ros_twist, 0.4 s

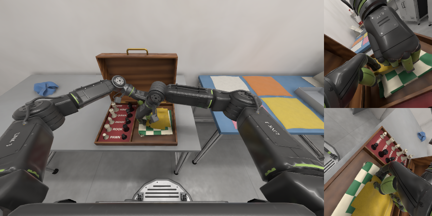R 426 72 41, 9 -24 -97, 1 97 -24, 5, tips 15 39 123, 23 59 125, 6 58 124, -10 40 60, -21 39 54. L 516 75 40, -8 -23 -97, 0 97 -23, 5, tips 16 -39 123, 23 -58 125, 6 -58 125, -10 -41 61, -21 -40 55. Base. Head 0 49. Camera 102 1 530, 66 0 -75, 0 -100 0

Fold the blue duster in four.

right_twist: {linear: {x: -0.001, y: 0.012, z: 0.001}, angular: {x: 0.05, y: 0.01, z: 0.00}}
right_gripper: {position: 0.023}
right_thumb: {thumb_x: 0.000, thumb_y: -0.013, thumb_z: 0.001}
right_index: {index_x: 0.001, index_y: 0.013, index_z: 0.000}
right_middle: {middle_x: 0.000, middle_y: 0.013, middle_z: -0.001}
right_ring: {ring_x: 0.000, ring_y: -0.001, ring_z: 0.004}
right_little: {little_x: -0.001, little_y: 0.002, little_z: 0.005}
left_twist: {linear: {x: -0.001, y: 0.011, z: 0.001}, angular: {x: 0.03, y: -0.02, z: 0.00}}
left_gripper: {position: 0.023}
left_thumb: {thumb_x: -0.001, thumb_y: 0.013, thumb_z: 0.000}
left_index: {index_x: 0.000, index_y: -0.014, index_z: 0.000}
left_middle: {middle_x: 0.000, middle_y: -0.013, middle_z: 0.000}
left_ring: {ring_x: 0.000, ring_y: 0.000, ring_z: 0.009}
left_little: {little_x: 0.000, little_y: 0.002, little_z: 0.002}
cmd_vel: {linear: {x: 0.000, y: 0.000}, angular: {z: 0.000}}
head: {pan: 0.00, tilt: 0.00}
